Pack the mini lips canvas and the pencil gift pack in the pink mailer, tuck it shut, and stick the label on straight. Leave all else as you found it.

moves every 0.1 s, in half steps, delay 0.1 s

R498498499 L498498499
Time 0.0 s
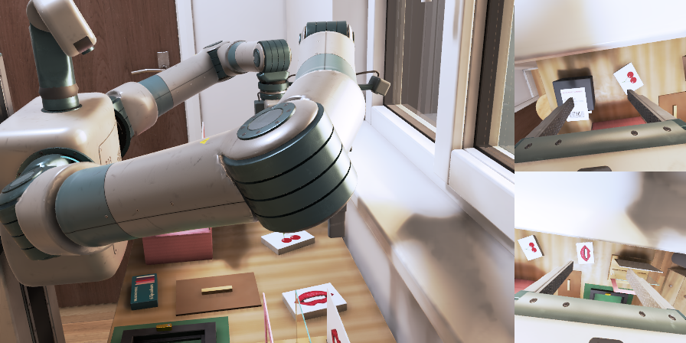C521 R524594452500600500509500400128e505542370 L506613558500600500509500400128e470558634

L497486508
L497468522
L494442542
L492420561
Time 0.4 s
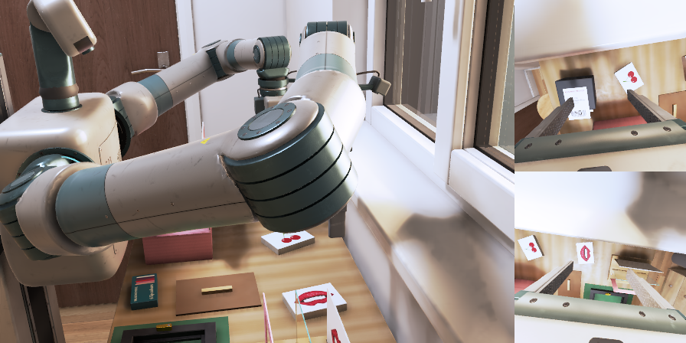C521 R524594452500600500509500400128e505542370 L506610560500600500509500400128e469557634

L490406571
L491400575e448468522
L491402573e445456519
L491404569e442444514
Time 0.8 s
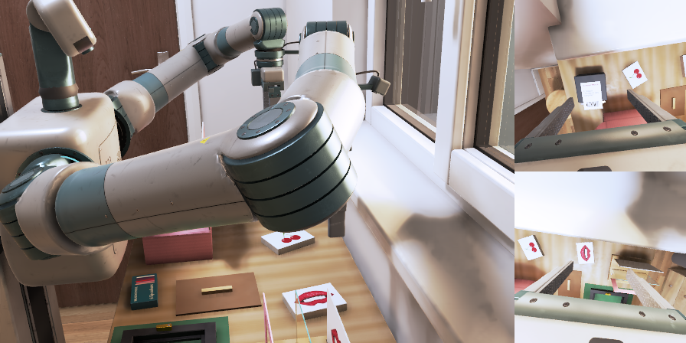C521 R524594452500600500509500400128e505542370 L505594572500600499509499400128e461554639

L492420559e449444507
L493438544e461454503
L495462528e477470500
Le490484499
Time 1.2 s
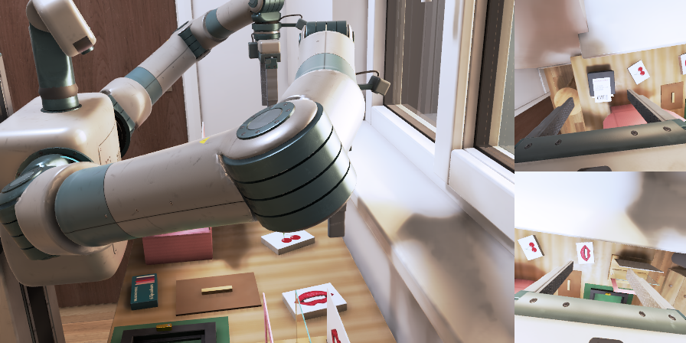C521 R524594452500600500509500400128e505542370 L504581582500600499509499400128e451545641

L499492504
hold
hold
hold
hold
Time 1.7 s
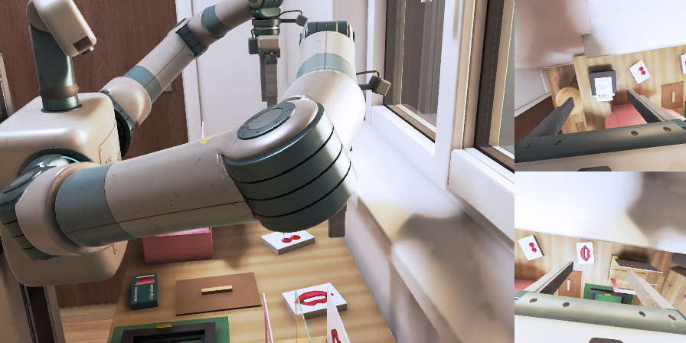C521 R524594452500600500509500400128e505542370 L504580583500600500509500400128e449543641

L497498497
hold
L497496497
L497496497
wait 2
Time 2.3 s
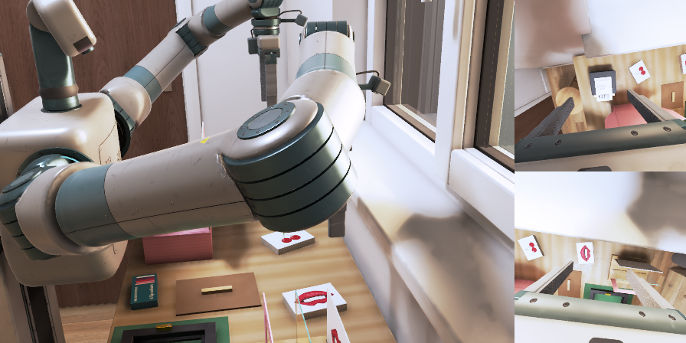C521 R524594452500600500509500400128e505542370 L504580583500600500509500400128e450542641

hold
B495502502
B486505507
B476509512
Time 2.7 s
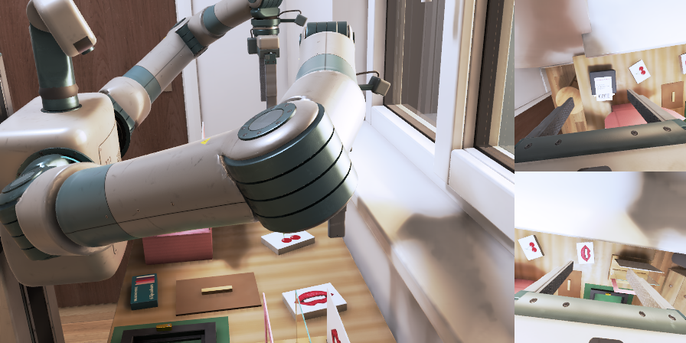C521 R524595452500600500510500400128e504542371 L503580583499600500509500400128e449542641

B467512516
B458515519
B450517523
B444519526
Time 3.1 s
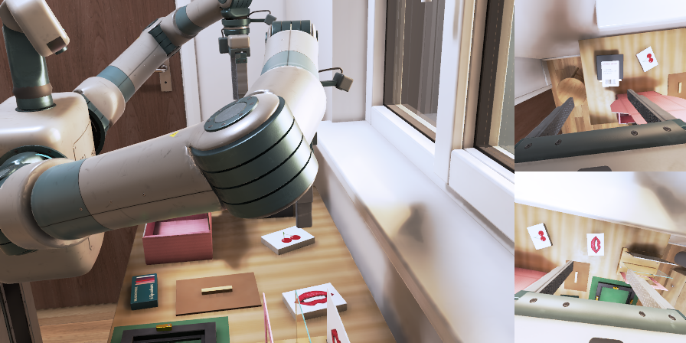C521 R509594462500600500514500401128e496542379 L483580592500600500514500401128e429542646

B439520529
B436522530
B433523532
B432523532
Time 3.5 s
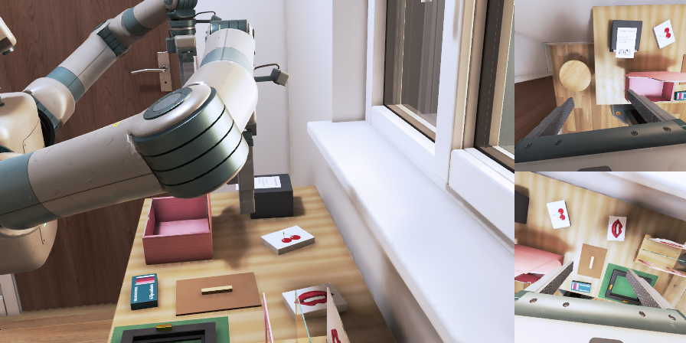C521 R485594478500600500523500403128e479542393 L447580604500600500522500403128e391542654

B431523532
B433522531
B436522530
B442520528
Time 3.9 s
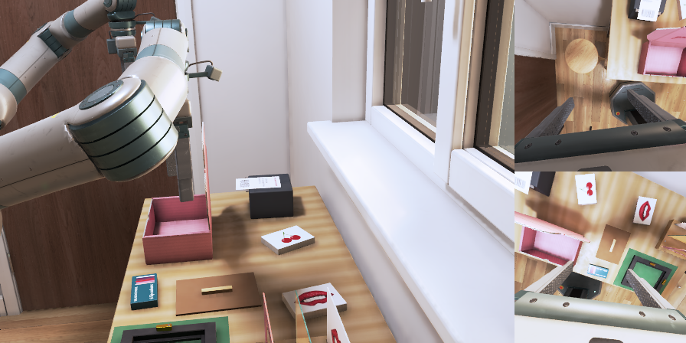C521 R456594492500600500531500405128e458542407 L407580615500600500531500405128e346542659

B447518526
B454516522
B462514518
B471511514
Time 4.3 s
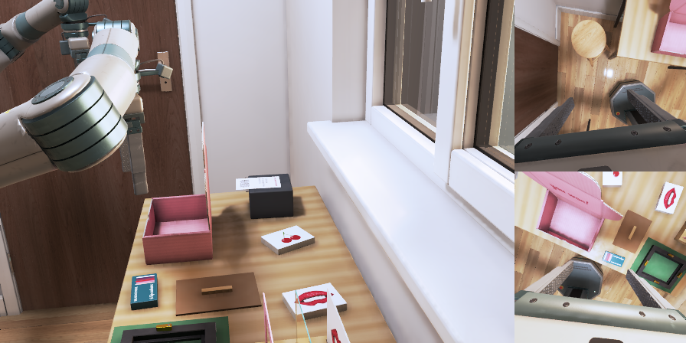C521 R433594501500600500538500407128e441542417 L376580620500600500538500407128e311542660

B480507510
B489503505
hold
hold
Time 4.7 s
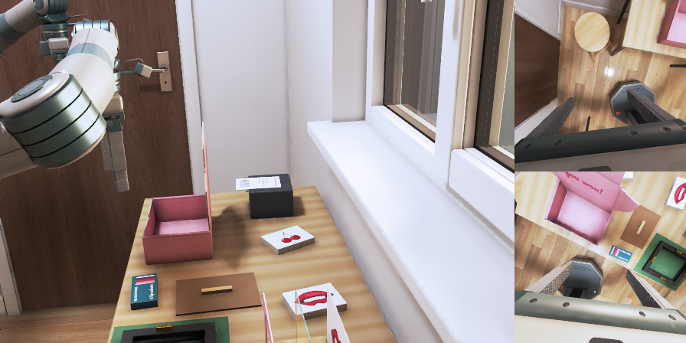C521 R425594504500600500540500408128e434542421 L365580622500600500540500408128e296542659

hold
hold
hold
hold
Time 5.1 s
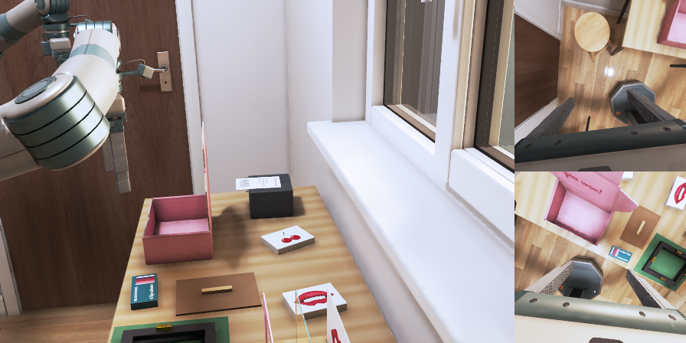C521 R426594504500600500540500408128e434542421 L366580622500600500540500408128e296542659

hold
hold
R521508483501500498500
R544516466502502494497
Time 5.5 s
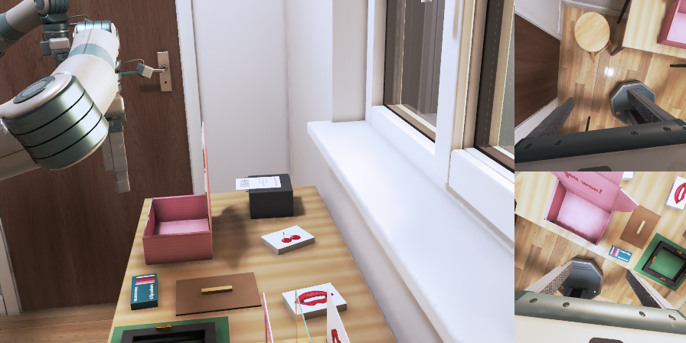C521 R426594504500600500540500408128e433542421 L366580622500600500540500408128e296542659

R577530443502502491500
R601538429503504490496
R618542422504504488500e485546425
R625542423504504488500
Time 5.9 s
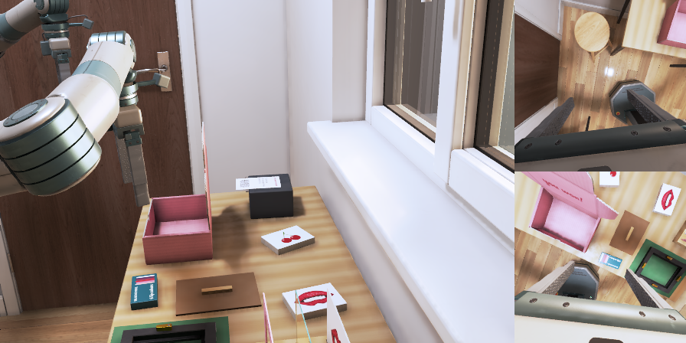C521 R439600495504600501539499408123e433548412 L366580622500600500540500408128e296542659

R627540427505504486500
R629540431504504488496
R633538436505506486500
R636538438504506485500
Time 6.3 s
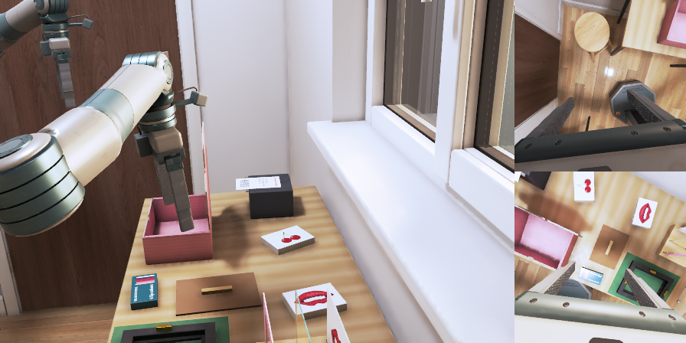C521 R461607483510599504537500407119e430555401 L366580621500600500540500408128e296542659

R638538445504504485500e497526485
R639540451504504485495
R640542459505504486500
R641544468505506486500
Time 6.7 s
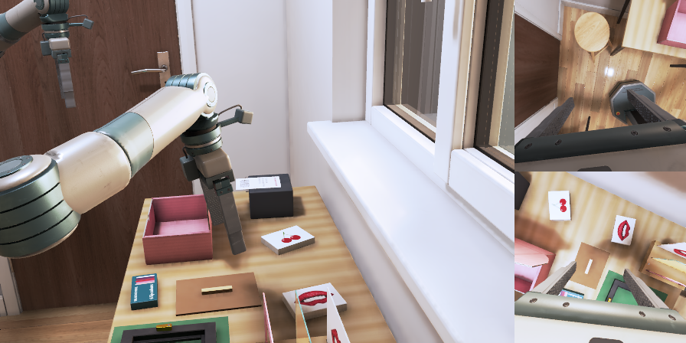C521 R485614473517598506534500406114e429561397 L366580621500600500540500408128e296542659

R644548474505506484500
R640552482505506484496
R625560488505504484500
R603566494504504485500
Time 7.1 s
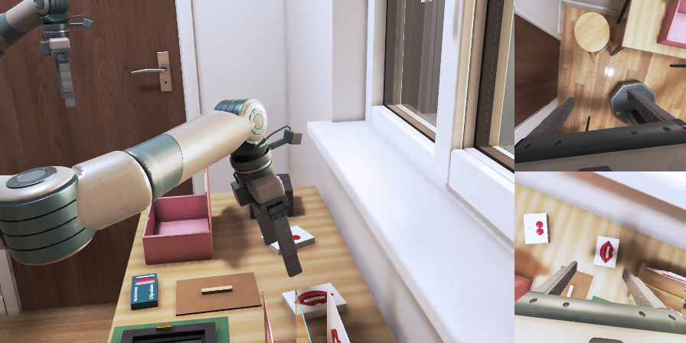C521 R509623469524597508531500405110e432566402 L366580621500600500540500408128e296542659

R567564499
R534556501
R510534503
hold
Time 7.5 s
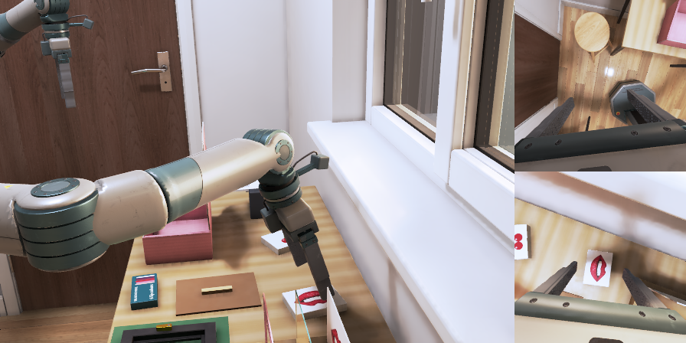C521 R520634468529595509530500404110e435571407 L366580621500600500540500408128e296542659

hold
hold
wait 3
R496496502
hold
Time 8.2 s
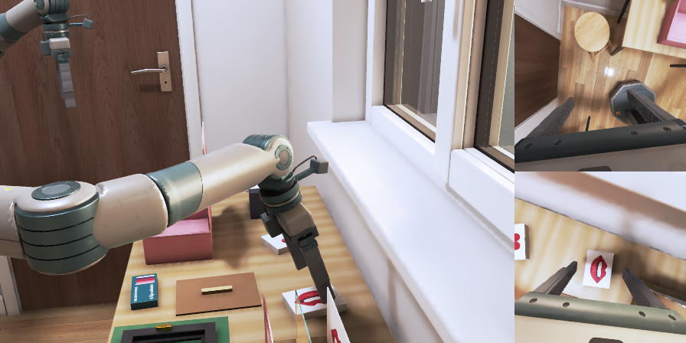C521 R520635468530595509530500404110e435573407 L366580621500600500540500408128e296542659

hold
hold
R497516500
R497536500
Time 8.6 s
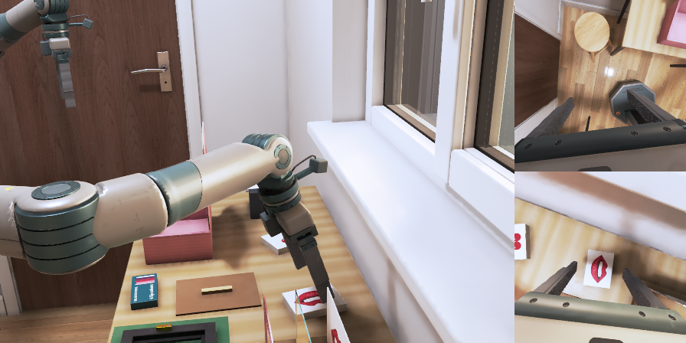C521 R520635468530595509530500404110e435572407 L366580621500600500540500408128e296542659

R497550500e502520504
R497550500e502518507
R497540500
R497528500
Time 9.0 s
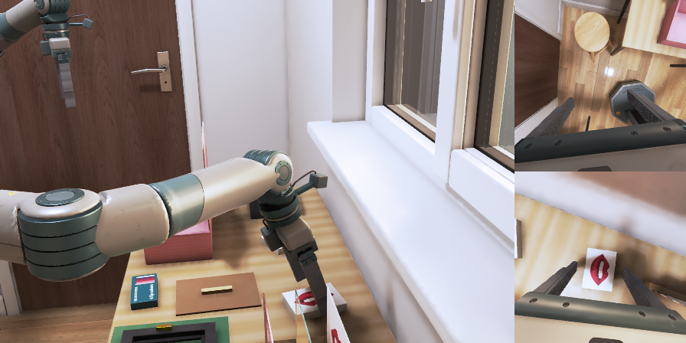C521 R520643469529595509530500404110e435575407 L366580621500600500540500408128e296542659

R500514500
hold
hold
hold
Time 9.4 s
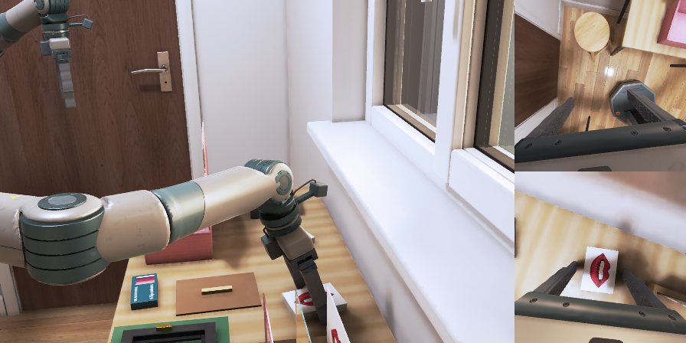C521 R520646469529595509530500404110e435577407 L366580621500600500540500408128e296542659

R497498500500500500462
hold
hold
R498498499
hold
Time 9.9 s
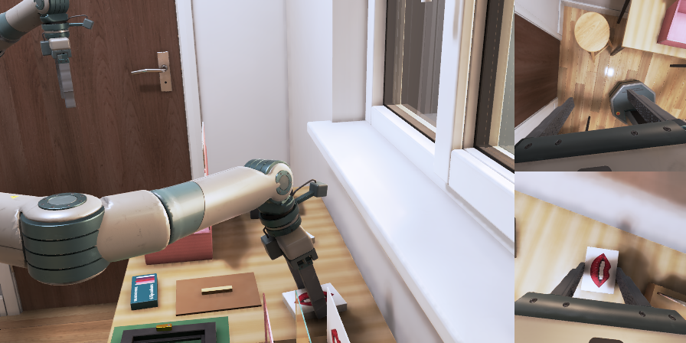C521 R520646469529595509530500404075e435577407 L366580621500600500540500408128e296542659

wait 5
R498468499500500500495
R494438498
R477400500500502500500
R452388501500504500500
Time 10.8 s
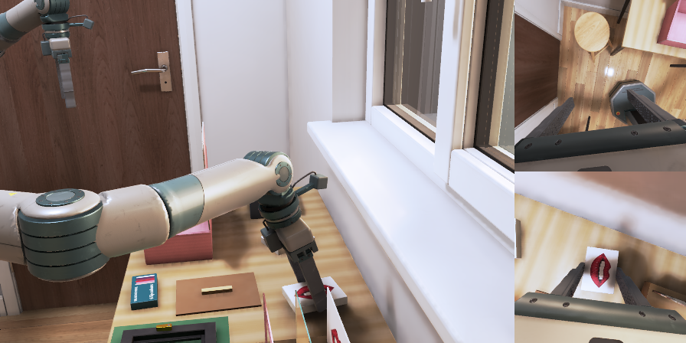C521 R520640468529595509530500404074e435575407 L366580621500600500540500408128e296542659

R411404504499508502500
R375434507498510503500
R349460515499512504500e470478447
R343468520499512504500e471478452
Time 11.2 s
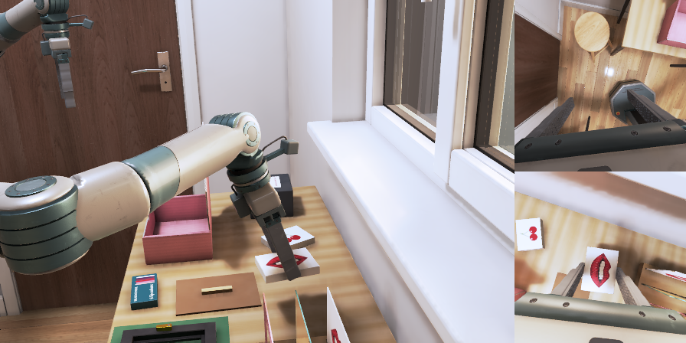C521 R505625470530595507525499403074e431568400 L366580621500600500540500408128e296542659

R340472528499512504500
R342474535498510503500
R345476547499510502500
R351480559499510502500
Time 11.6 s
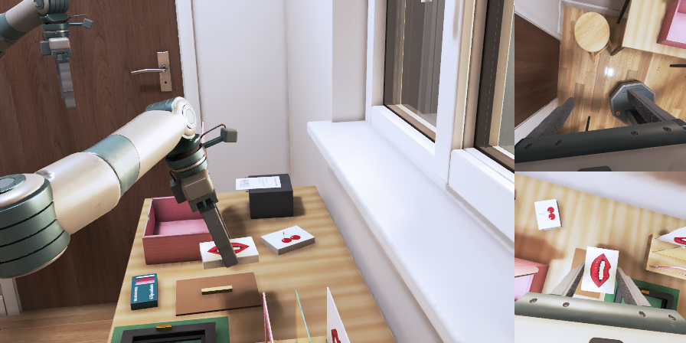C521 R478621474530595504518499402074e427565393 L366580621500600500540500408128e296542659

R359482578500508503500
R371488595499508502500e539470583
R392494616500508500500e549468614
R414502634e552468639
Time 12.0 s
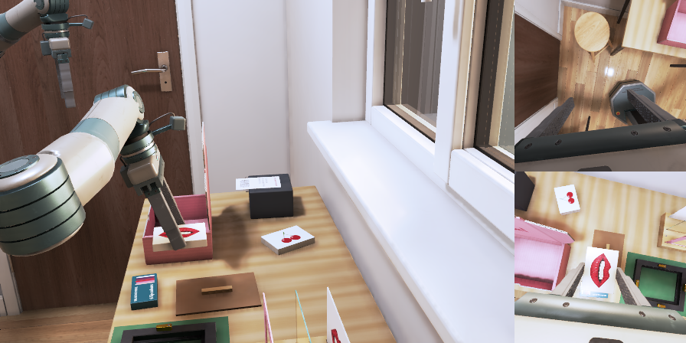C521 R455618488531595502513498401074e430561399 L366580621500600500540500408128e296542659

R445510647502504501500
R471516652502504501500
R499520648
R515520635504502498500
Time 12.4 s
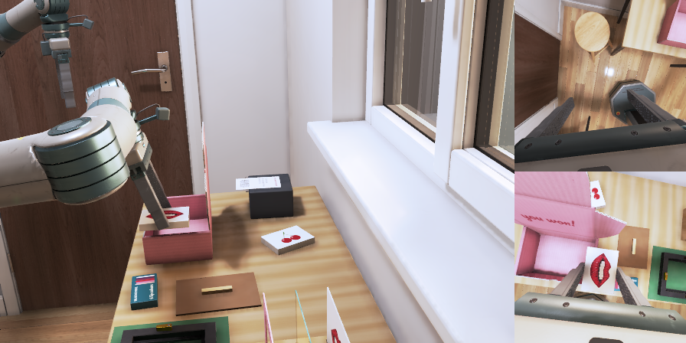C521 R447620513530595501510498401074e438557424 L366580622500600500540500408128e296542659

R521516607
R518512575504500498500
R512506540
R506502515
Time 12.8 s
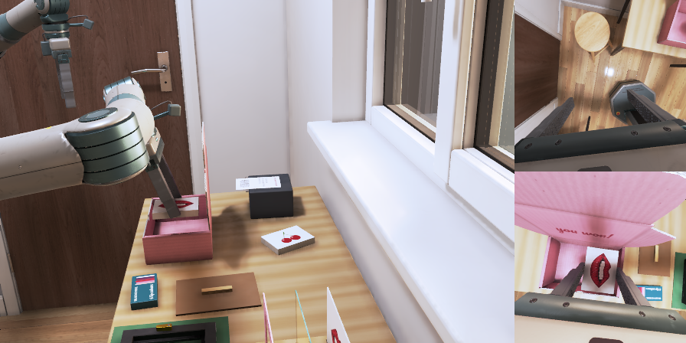C521 R450623531531595502509499400074e441558444 L366580622500600500540500408128e296542659

hold
hold
hold
R500524500
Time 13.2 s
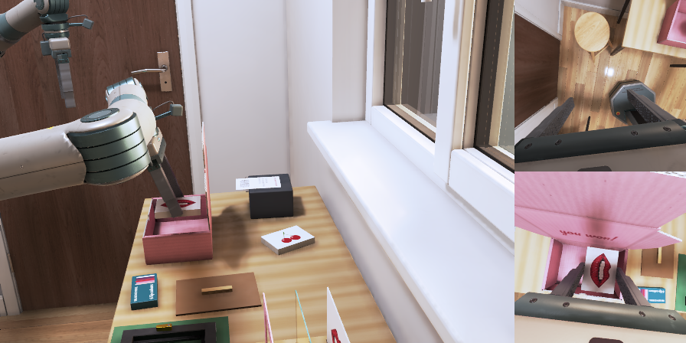C521 R450623532531595503509500400074e442559446 L366580622500600500540500408128e296542659

R500552500
R500574500
R501578498
R500574497e504540501
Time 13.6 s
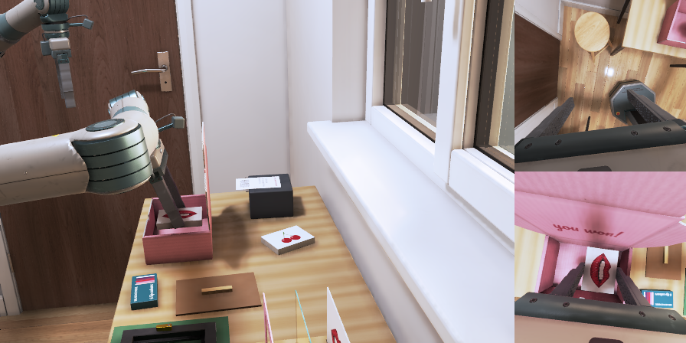C521 R451632532531595502509500400074e442563446 L366580622500600500540500408128e296542659

R500568497
R498552499
R498538499
R498520499
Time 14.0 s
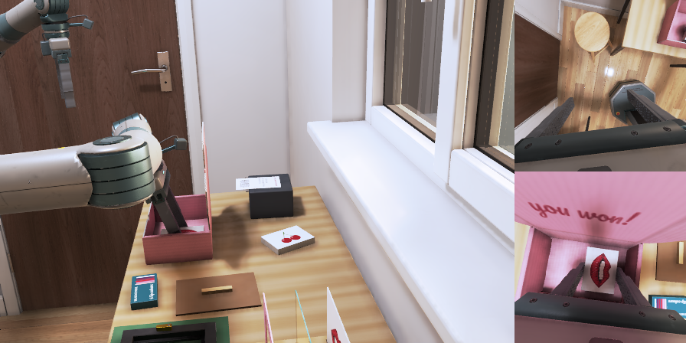C521 R451643532531595503509500400074e443569447 L366580622500600500540500408128e296543659

R500508497500500500510
R500502497500500500509
hold
R498500499
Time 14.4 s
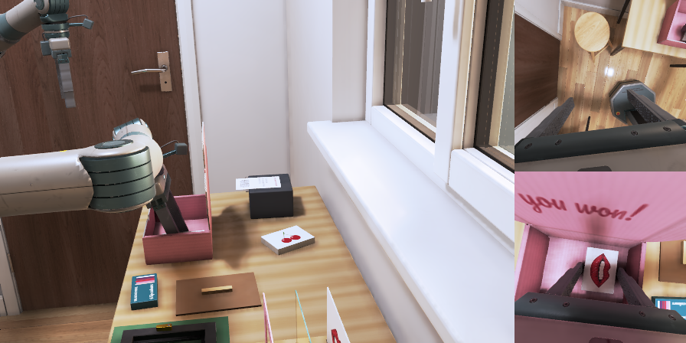C521 R451645532531595502509500400083e443571447 L366580622500600500540500408128e296542659

hold
hold
R500472497
R500440497
R498398496502502501500
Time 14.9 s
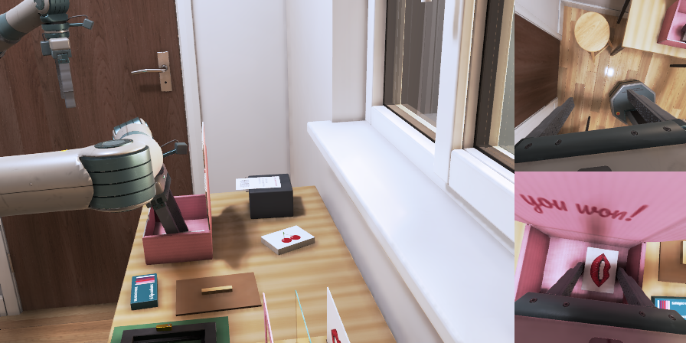C521 R451643532531595502509500400083e443571447 L366580622500600500540500408128e296543659

R496378489503508502500
R487392467508526506500
R478422443513546510500
R473458424516562515500
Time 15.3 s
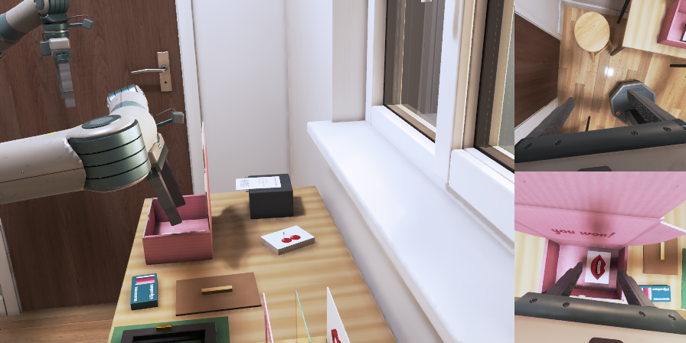C521 R450625530529596503501502400083e442561444 L366580622500600500540500408128e296542659

R474476416517570518500e491494423
R474488412514572518500
R476494410512572517500
R476502410512572517500
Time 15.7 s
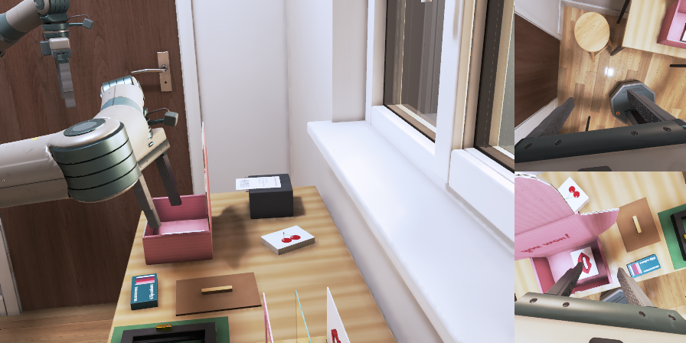C521 R445621516521598502461510409083e440559432 L366580622500600500540500408128e296542659

R477508409511572516500
R478512410509572517500
R478516410507572518500
R480520411505572516500e473516421
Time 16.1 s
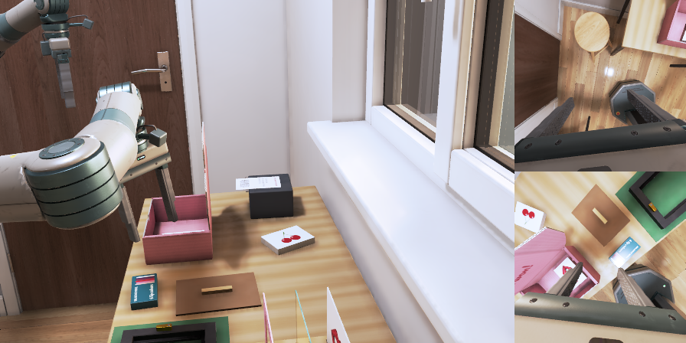C521 R442622500512599501425510434083e437562417 L366580622500600500540500408128e296542659

R480524414502572517500e472516425
R483534424502566514500e471516432
R486542436500556513500e477528444
R490550457499536507500e485530463
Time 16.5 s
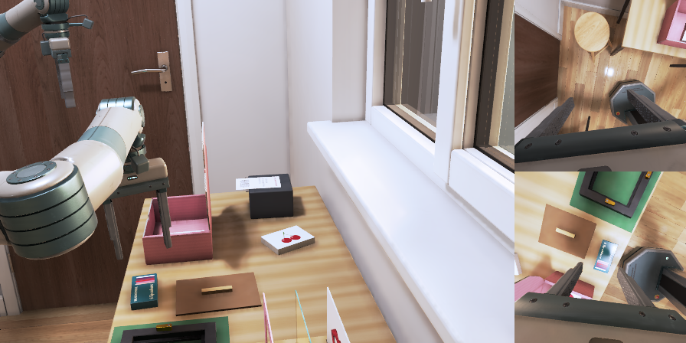C521 R439627487503600500405503470083e432564403 L366580621500600500540500408128e296542659

R494548478499518504500e495528484
R498534493e500514497
Re502508501
hold
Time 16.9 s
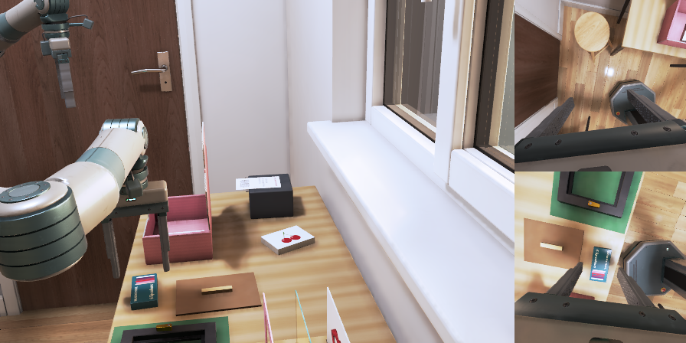C521 R438635482500600500402500482083e430569398 L366580621500600500540500408128e296542659

R497498500
hold
R498502499
R497520500
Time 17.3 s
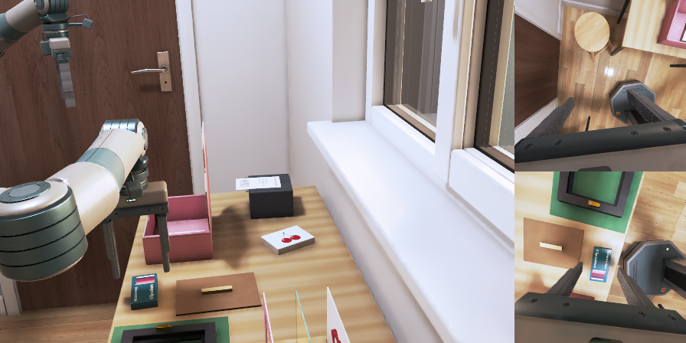C521 R438635483500600500402500482083e430569398 L366580621500600500540500408128e296542659

R497540500
R496552502
R499552502
R499542502
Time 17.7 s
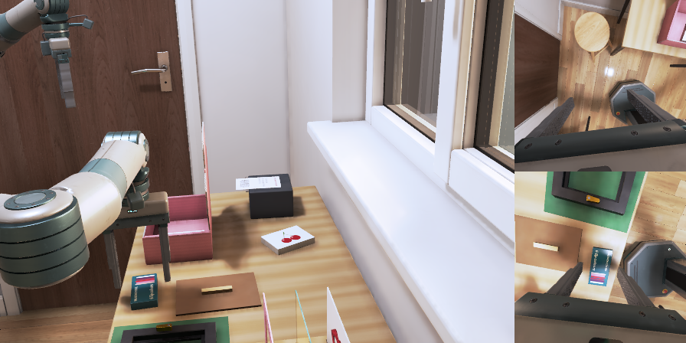C521 R438642483500600500402500481083e431572398 L366580621500600500540500408128e296542659

R498530499
R498516499
hold
R498502499
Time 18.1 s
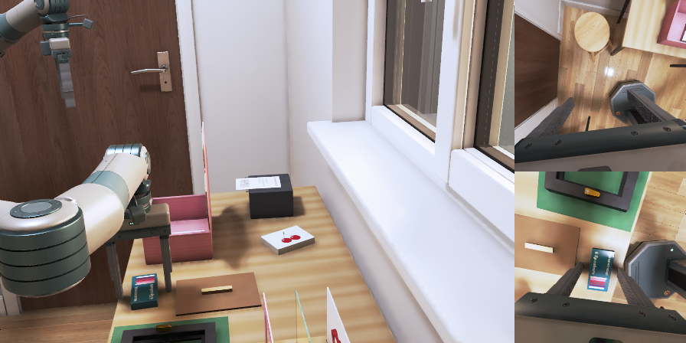C521 R438647483500600500402500481083e431575398 L366580621500600500540500408128e296542659

hold
R498500499500500500463
hold
hold
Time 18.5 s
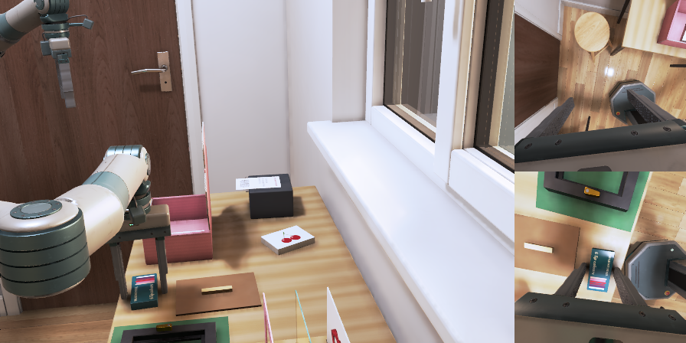C521 R438647483500600500402500481052e431575398 L366580621500600500540500408128e296542659

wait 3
R500470500500500500495
R500440500
R501400508500494500500e503448510
R501380521500482500500
